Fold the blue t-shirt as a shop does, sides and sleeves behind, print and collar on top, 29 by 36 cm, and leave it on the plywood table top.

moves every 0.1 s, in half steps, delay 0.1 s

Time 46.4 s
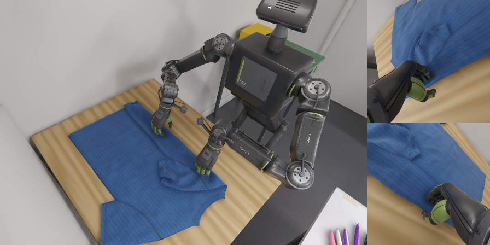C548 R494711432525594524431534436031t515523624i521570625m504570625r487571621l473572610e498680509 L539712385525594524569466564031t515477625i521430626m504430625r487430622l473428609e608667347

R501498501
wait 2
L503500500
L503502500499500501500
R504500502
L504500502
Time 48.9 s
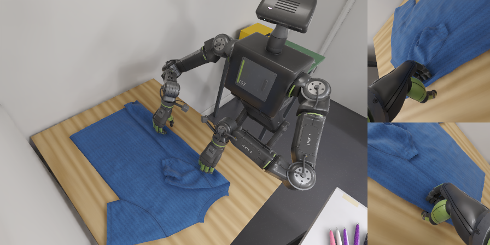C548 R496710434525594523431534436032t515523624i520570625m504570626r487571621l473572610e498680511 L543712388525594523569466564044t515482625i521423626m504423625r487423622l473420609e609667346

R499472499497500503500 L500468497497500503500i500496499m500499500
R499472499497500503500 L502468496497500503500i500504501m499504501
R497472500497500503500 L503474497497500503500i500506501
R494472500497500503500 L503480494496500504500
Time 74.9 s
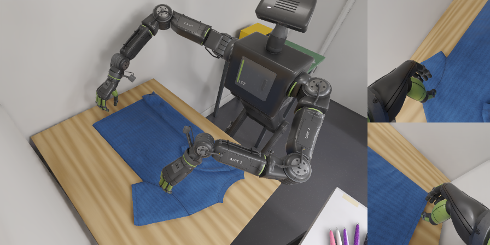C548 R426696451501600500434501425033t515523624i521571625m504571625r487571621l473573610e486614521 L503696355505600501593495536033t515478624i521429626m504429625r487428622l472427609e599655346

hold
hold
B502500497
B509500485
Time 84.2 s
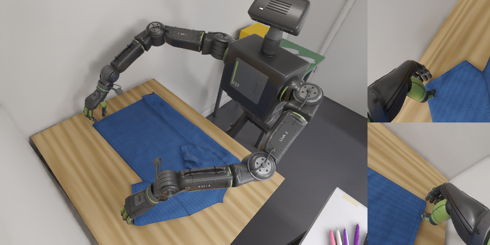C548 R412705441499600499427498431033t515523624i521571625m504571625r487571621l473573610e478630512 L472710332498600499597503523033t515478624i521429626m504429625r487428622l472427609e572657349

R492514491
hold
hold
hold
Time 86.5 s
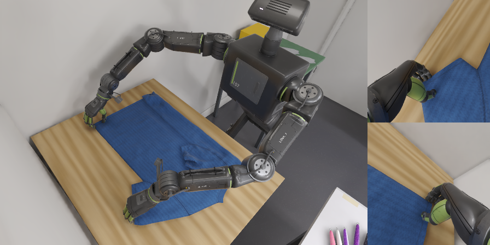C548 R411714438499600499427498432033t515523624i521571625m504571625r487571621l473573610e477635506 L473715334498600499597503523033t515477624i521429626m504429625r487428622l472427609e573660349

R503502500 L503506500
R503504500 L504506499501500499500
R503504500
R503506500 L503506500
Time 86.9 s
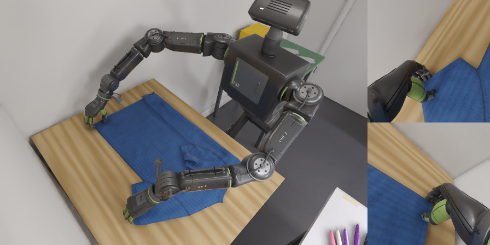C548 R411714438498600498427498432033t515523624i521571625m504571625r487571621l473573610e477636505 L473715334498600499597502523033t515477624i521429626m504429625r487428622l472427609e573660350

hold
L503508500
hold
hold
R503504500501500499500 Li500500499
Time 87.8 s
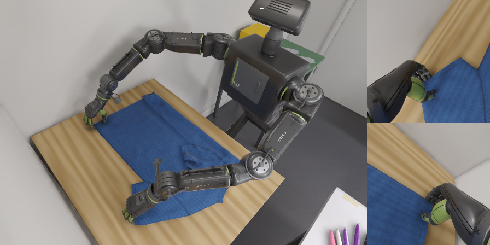C548 R411715437501600500427501432033t515522624i521571625m504571625r487571621l473573610e477636504 L472715334499600500597501523033t515478624i521429625m504430625r487428622l472427609e571659350

hold
Rm500501500
Rt501500501 Lm500498501
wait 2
R506504503t501506500i500495500m500495500r500496500l500496500 L507506502t500495500i500506500m500504500r500506500l500505500
R508504506t501507500 L511506500m500505500
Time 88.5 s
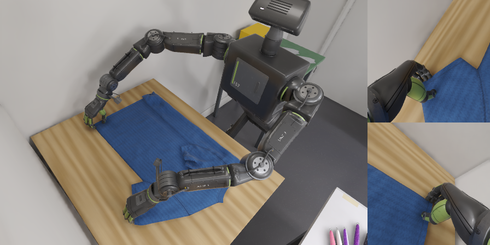C548 R411715437501600500427501432033t514523625i521571625m504571625r487571621l473573610e477636504 L472715334499600499597501523033t515478624i521430626m504429625r487428622l472427609e572659350

R510504507i500495500m500495500r500496500l500496500 L514506503i500506500r500506500l500505500
R510504507t500506500i500494500m500495500r500495500l500495500 L514506503t500495500i500506500m500505500r500506500l500505500
R510504507t500506500m500495500l500495500 L514506500i500506500m500504500r500506500l500505500
R510504507t500506500i500494500m500495500r500496500l500494500 L513508502t500497500i500507499m500504500r500506500l500505500
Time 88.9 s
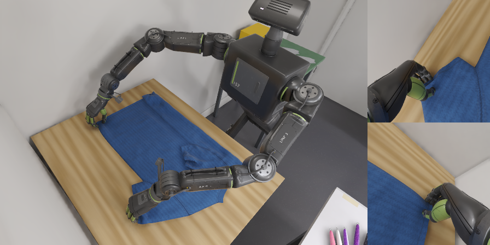C548 R412715439501600500427501432020t515529625i521565626m504565625r487566621l473568610e477635506 L474715335499600500597501523021t515472624i521436626m504435625r487435622l472433609e574660349

R508504506t500506500i500494500m500495500r500495500l500494500 L513508502t500497500i500507499m500504500r500506500l500505500
R507506504t501506500i500494500m500495500l500494500 Lt500497501i500506500m500504501r500506500l500505500
R507504504t500506500i500494500m500495500r500495500l500494500 L508508500t500498501m500504501r500506499l500505500
Rt500507500i500494500m500495500r500495500l500494500 L508508500t500497501i500505500m500504501r500506499l500505500
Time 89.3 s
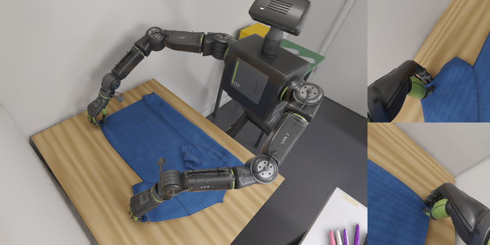C548 R413714439501600500427500432008t515535625i521558626m504559625r487560621l472560610e478635507 L475715335499600500597501522009t515466624i521444625m504441625r487443622l472439609e575661348

Rt500507500i500493500m500495500r500495500l500494500 Lt500495500i500506499m500505500r500506500l500505500
R504506502t500504499i500492498m500494499r500495500l500494499 Lt500495500i500506499m500505500r500505500l500505500
Rm500493499r500495500l500494499 Lt500494500i500506499m500505500r500505500l500505500
R503506503i499495499m500493499r500495500 Lt500498500m500505500l500505500
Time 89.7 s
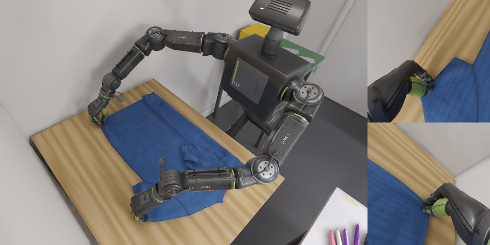C548 R414714440500600500427500432001t515537626i522552626m504555626r487554622l472552609e478635508 L476715335499600500597501523001t515463625i521448626m504446625r487451622l472446609e576661347

Rm500493499r500495500 L506508500t500498499m500506500
Rt501514496i499492497m501496498r500495500 Lt500494498i500503499m500501499
Rt503530488i498483493m501493495 Lt502478492i499510496m500504497l501501500
Rt506543477i496475488m501489493 Lt504464484i498517492m501507495
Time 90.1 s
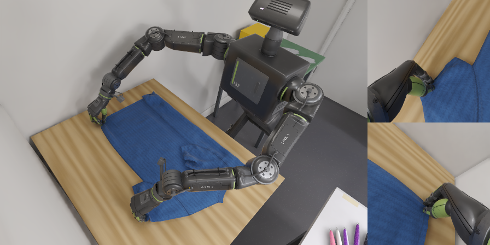C548 R414714440500600500427500432001t515536626i522551626m504552627r487548622l472549609e478635508 L476715335499600500597501523000t515464625i522451625m504450625r487453622l472450609e576661347

Rt506546474i497473486m501487493 Lt506455475i496523488m501510494
hold
Rm503488493 Li497525487
hold
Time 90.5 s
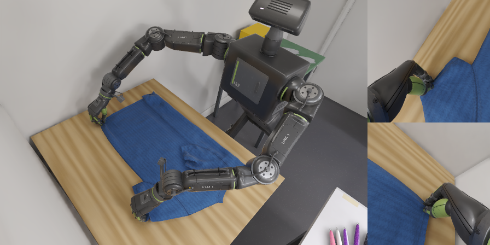C548 R414714440500600500427500432000t514537626i521551626m503552626r487547622l472549609e478635508 L476715335499600500597501523000t514460625i522450626m505451624r487453622l473451609e576661347

Rm501487493
Rt506545474 Lt507459476
hold
hold
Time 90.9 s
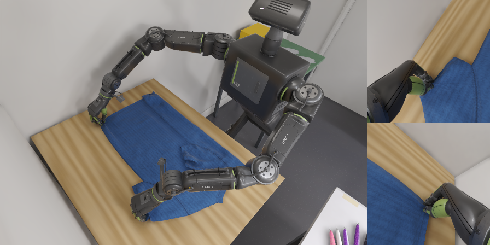C548 R414714440500600500427500432000t514538625i521551626m503552626r487547622l472549609e478635508 L476715335499600500597501523000t514459624i522450626m505450624r487453622l473451609e576661347

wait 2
R504500502 L507498502500500500500
R506496503499500501500 L510490505500498503500
R505492506497500506500 L513480507498498504500
R508486509496500507500 L515468508498498504500
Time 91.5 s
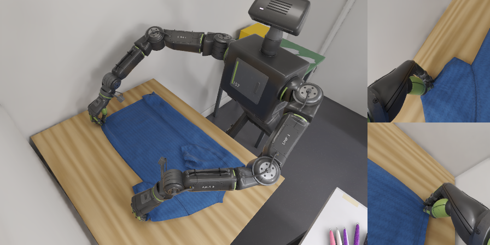C548 R414714440500600500427500432000t515538625i521551626m502552626r487547622l472549609e478634509 L477714336498600500597502523000t514459624i522450626m505450624r487453622l473451609e577661346

R510480507494500505500 L515462510498498507500
R508480506496500504500 L515462510498498507500
R507482504497500506500 L514466509500498506500
R507484504496500504500 L513468507500498506500
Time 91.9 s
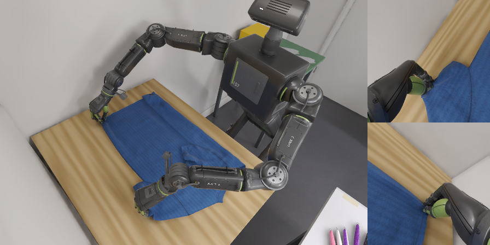C548 R415712441497600497427495432000t515538625i521551626m502552626r487547622l472549609e479633513 L479708337494600498597506524000t514459624i522450626m505450624r487453622l473451609e583660342

R507486504496500504500 L511474506498498504500
R506486503 L511478506498498504500
R504492502499500501500
hold
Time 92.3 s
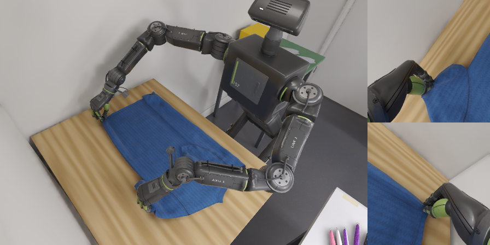C548 R415709442493600494427491432000t515538625i521551626m502552626r487547622l472549609e480632517 L481702339491600498596509526000t514458624i522450626m505450624r487453622l473451609e586660340

hold
R503496500
hold
R503496500 L503496500
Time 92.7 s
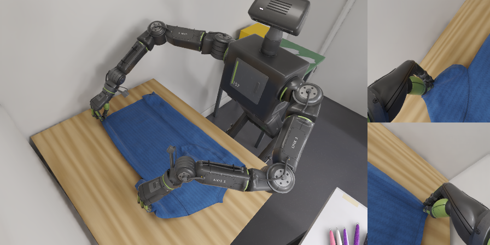C548 R415709442493600493427490432000t515538625i521551626m502552626r487547622l472549609e480632517 L481702339490599497596510526000t514458624i522450626m505450624r487453622l473451609e586660340

hold
L503496500
hold
hold
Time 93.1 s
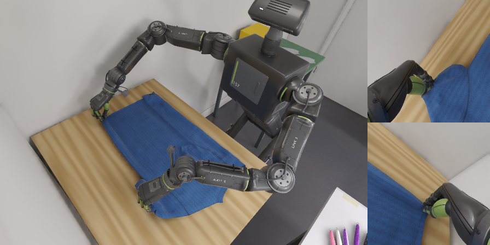C548 R415708442493600493427490432000t515538625i521551626m502552626r487547622l472549609e480632517 L481701339490599497596510526000t514458624i522450626m505450624r487453622l473451609e586660340

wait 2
R504498499e503520506 Le499500501
Re505536511
Re504534507
Re505532506 L501496501
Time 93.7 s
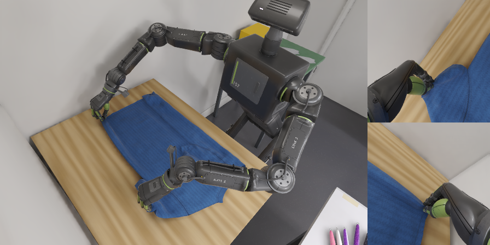C548 R415709442493600493427490432000t515538625i521551626m502552626r487547622l472549609e480635518 L481701339490599497596510526000t514458624i522450626m505450624r487453622l473451609e586660340

R503496500e505532506
Re505532506
R504498499e506532503
Re506532500
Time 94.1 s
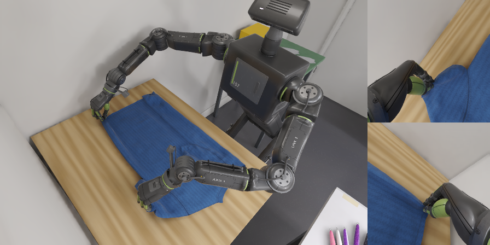C548 R415709442493600493427490432000t515538625i521551626m502552626r487547622l472549609e482642520 L481702339490600497596510526000t514458624i522450626m505450624r487453622l473451609e586660340

R504498499e506536497
R503498497e506534497
Re507536496
Re507534496
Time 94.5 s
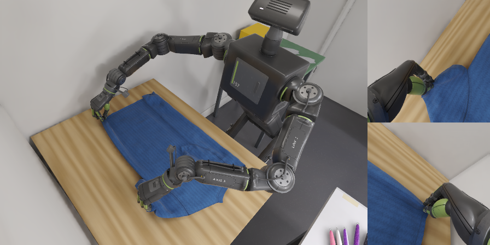C548 R415709442493600493427490432000t515538625i521551626m502552626r487547622l472549609e483649521 L481701339490599497596510526000t514458624i522450626m505450624r487453622l473451609e586660340

R504498499e507532493
Re509536492
Re507534490
hold
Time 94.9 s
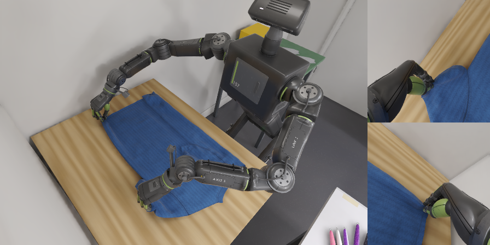C548 R415708442493599493427490432000t515538625i521551626m502552626r487547622l472549609e485656520 L481701339490599497596510526000t514458624i522450626m505450624r487453622l473451609e586660340

hold
hold
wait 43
R503496500 L504496499
R506492503499500501500 L510486505500498503500
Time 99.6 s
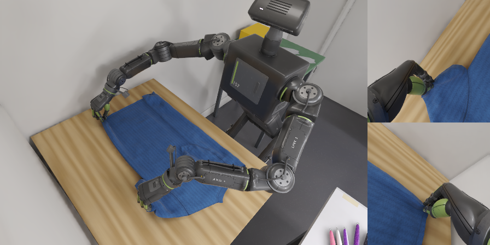C548 R415709442493599493427490432000t515538625i521551626m502552626r487547622l472549609e486658520 L481701339490599497596510526000t514458624i522450626m505450624r487453622l473451609e586660340

R508488506497498503500 L517474512498498507500
R510484507494498505500 L525466518497496508500
R513484507494500508500 L528462521497496508500
R512484510494500508500 L530462524497496508500
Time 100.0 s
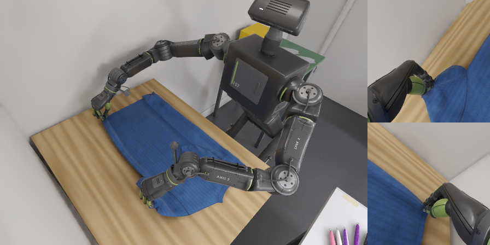C548 R416707443491599492428488432000t515538625i521551626m502552626r487547622l472549609e487658523 L483698341487599496595513527000t514459624i522450626m505450624r487453622l473451609e590660338

R514484512493500507500 L535462528498494510500e529494487
R515484513491500508500 L539464529497494511500
R518486513491500508500 L539468532497494511500
R518490513491500508500 L541476535497494511500
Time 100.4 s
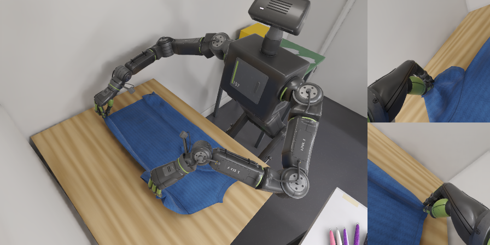C548 R418704446484598486429479433000t515538625i521551626m502552626r487547622l472549609e490656529 L490689347479598493593522531000t514458624i522450626m505450624r487453622l473451609e596659335

R518490513490500510500 L543478537494492511500
R517492515491500511500 L543480534493492513500
R517492515491500511500 L541484535495492513500
R517494512491498508500 L539488532497492511500
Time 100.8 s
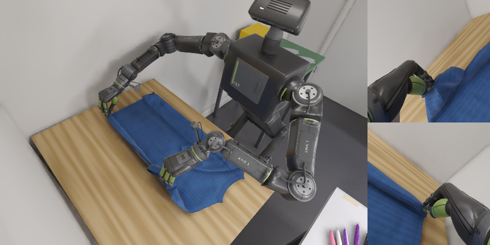C548 R421702448477595479431469435000t515539625i522552626m502551625r487547622l472549609e493654536 L499684355471595488588532535000t514458624i522450626m505450624r487453622l473451609e602662335

R515496510493498507500 L536490529495494510500
R514498509494500505500 L533494526497496508500
R513498507494500505500 L528496523497496506500e508506500
L515498513
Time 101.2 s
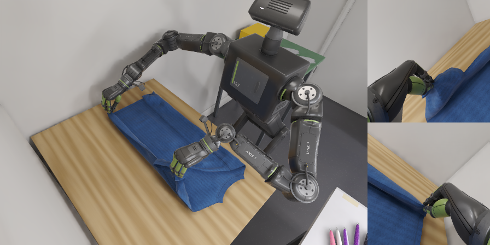C548 R424702451472592474433462437000t515539625i522552626m502550625r487547622l472549609e496653541 L506682361464592484584539538000t514458624i522450626m505450624r487453622l473451609e606666335

R504496502 L506498503499498501500
hold
hold
R503498500
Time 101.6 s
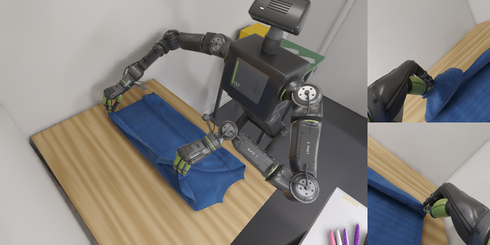C548 R425701451471591472434460437000t515539625i522552626m502550625r487547622l472549609e497652542 L508682363463591482583541539000t514458624i522450626m505450624r487453622l473451609e607666335

hold
L503498500
L503500500
R503498500
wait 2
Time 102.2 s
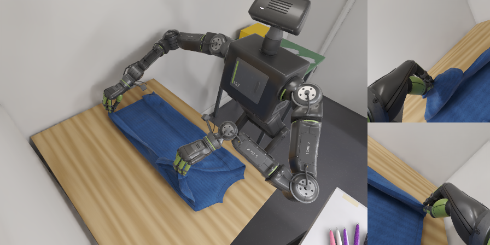C548 R425702451471591472434460437000t515539625i522552626m502550625r487547622l472549609e497652542 L508682363463591482583541539000t514458624i522450626m505450624r487453622l473451609e607666335

hold
R501496501 L501498499
R500496500 L499498499 B499500501
R497496500 L494498497500502500500 B497500502
R494498500500502500500 L492496497 B495500503
R493496501 L489496497 B493499503
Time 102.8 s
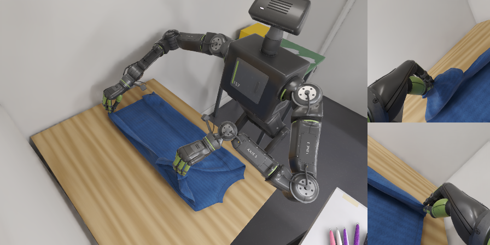C548 R424702451471592472434460437000t515539625i522552626m502550625r487547622l472549609e497652541 L507683362463591482583541539000t514458624i522450626m505450624r487453622l473451609e607666336

R490496501499502501500 L485498495501502501500 B491499504
R486496500499502501500 L480498494 B489500506
R484498498501504501500 L478498491500502500500 B488500507
R484496498 L476498489500504500500 B487499507
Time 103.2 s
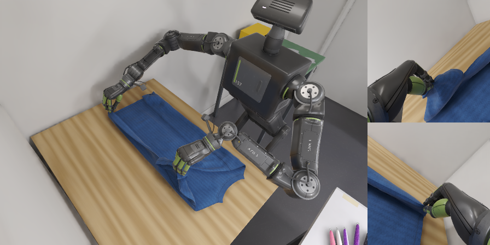C548 R424702451470591472434459437000t515539625i522552626m502550625r487547622l472549609e498653541 L507682363463591483583541539000t514458624i522450626m505450624r487453622l473451609e609666339

R480496499500502500500 L472498491 B486499507
R479498501500504500500 L468496492499502501500 B485499508
R479496501 L469498491499504501500 B484499508
R480496499500504500500 L469498491 B484499508
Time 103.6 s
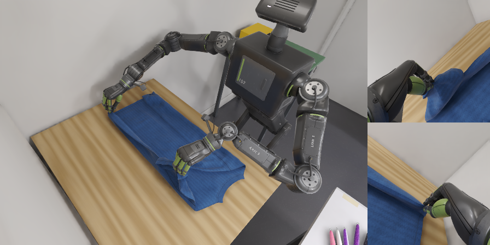C548 R424702451471591472434460437000t515539625i522552626m502550625r487547622l472549609e499655540 L508682363463591483583540539000t514458624i522450626m505450624r487453622l473451609e612665344

R477496499 L468498489501504501500 B484499508
R477498499501504501500 L468498489e479490501 B484499509
R477496499500504503500 L471498489500502500500 B484500509
R482496501499504501500 L472496491500504500500 B485500508
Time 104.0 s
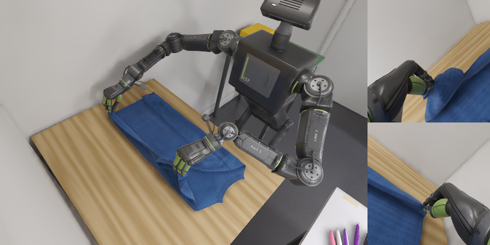C548 R424702451471592473433460437000t515539625i522552626m502550625r487547622l472549609e501656539 L508682363463591483583541539000t514458624i522450626m505450624r487453622l473451609e615664350

R483494500 L475496491 B486499507
R484496498500502500500 L476498492500502500500 B488499506
R483498500 L478498494500502500500 B489499506
R486498500500502500500 L480498494 B490500505
